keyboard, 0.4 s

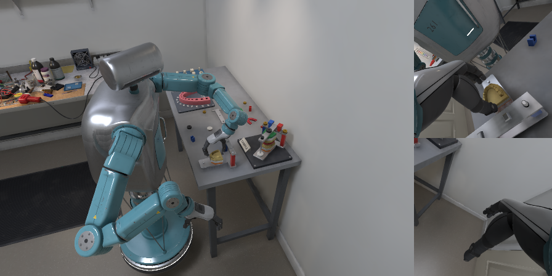R -50 851 515, -9 100 0, 99 9 5, 96, tips 15 -12 123, 21 106 124, 4 106 125. L 8 884 939, 0 100 0, 97 0 24, 66, tips 15 -6 124, 24 -87 126, 7 -87 126. Base. Camera 963, -2 65 76, 100 4 0

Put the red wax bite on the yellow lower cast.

L> d3 r21 w4 q6 x17 thumb 0 -11 0 index 0 9 0 middle 0 11 0
